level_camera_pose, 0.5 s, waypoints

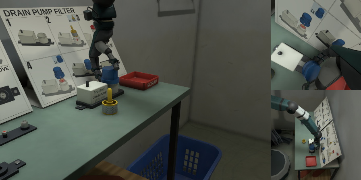R -82 228 802, 44 80 -41, -58 60 54, 73, tips 15 3 124, 21 90 125, 4 91 125. Base. Camera 1122, 1 33 94, 100 -2 0
R480557450544580459442560554073t500500500i500500500m500500500 B500500500

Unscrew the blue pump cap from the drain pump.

R481557451487580441517560578072
